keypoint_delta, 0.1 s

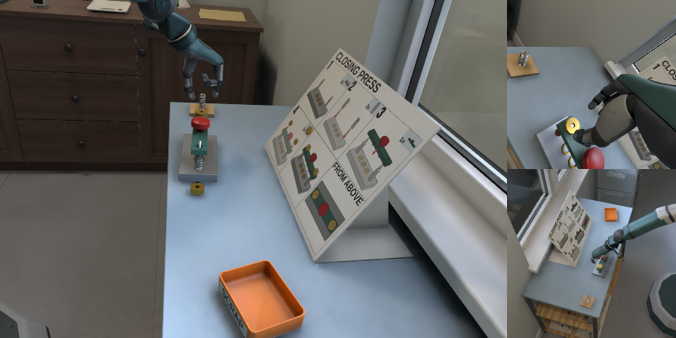R -80 362 924, 0 100 0, 87 0 49, 28, tips 15 17 125, 15 76 126, 7 44 74. Camera 502, 5 51 86, 99 -10 0

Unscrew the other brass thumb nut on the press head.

R500508500504500502496500498t500502500i500499500m500500500
